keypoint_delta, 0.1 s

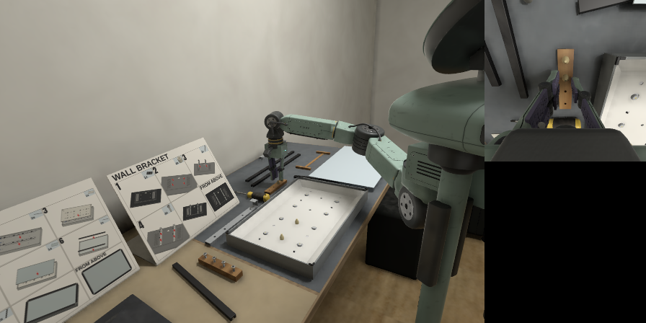R 109 496 1156, 0 100 0, 79 0 -61, 21. Base. Camera 548, -3 34 94, 100 9 0

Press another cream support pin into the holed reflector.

R500517500500500500500500500
